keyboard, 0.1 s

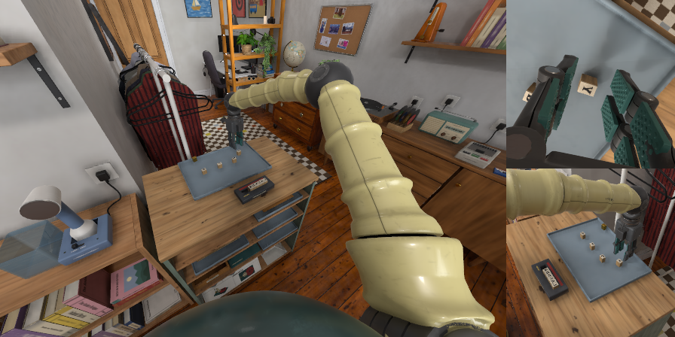R -94 537 830, 0 100 -1, 71 1 71, 38. Camera 612, 0 66 75, 100 0 0

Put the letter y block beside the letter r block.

> f2
